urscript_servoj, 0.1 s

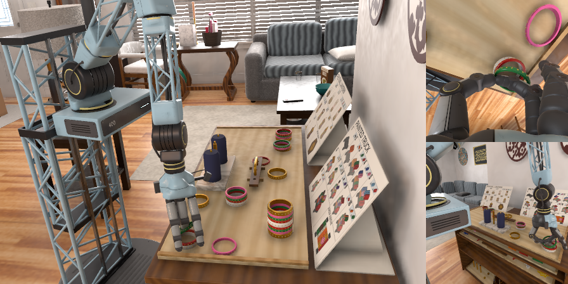R joints 13 41 -14 128 51 7 -23, 525 -234 47, 8 -10 -99, 63 -76 13, 0, tips 0 -14 159, 30 94 177, 0 5 160, -30 95 177. Torso joints 575. Base. Camera 1045 -1046 723, -41 82 -40, 91 41 -7
servoj([0.2286, 0.7241, -0.2389, 2.2391, 0.8972, 0.1273, -0.4089])
rq_move(255)
set_thumb([0.000, -0.014, 0.159])
set_index([0.030, 0.094, 0.177])
set_middle([0.000, 0.005, 0.160])
set_ring([-0.030, 0.095, 0.177])
set_torso([0.575])
set_base([0.000, 0.000, 0.0000])

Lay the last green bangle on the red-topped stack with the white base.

servoj([0.2416, 0.7286, -0.2244, 2.2383, 0.8995, 0.1182, -0.4147])
set_thumb([0.000, -0.010, 0.157])
set_middle([0.000, 0.000, 0.158])
set_base([0.000, 0.000, 0.0001])
